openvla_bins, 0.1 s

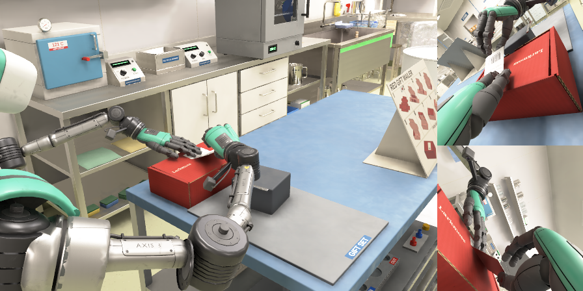R -11 5 1140, -5 18 98, -58 -80 12, 16, tips 18 30 124, 24 62 125, 6 61 125, -10 41 61, -22 39 55. L -152 67 1231, 33 89 32, -92 22 32, 31, tips 56 -104 75, 27 -144 96, 5 -155 100, -17 -146 96, -40 -122 85. Base. Camera 1424, -3 -92 -39

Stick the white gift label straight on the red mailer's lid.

129 129 126 128 128 128 52 128 128 128 128 128 128 128 129 128 128 128 128 128 129 129 128 128 128 128 128 128 43 128 128 128 128 128 128 128 128 128 128 129 129 128 128 128 128 128 128
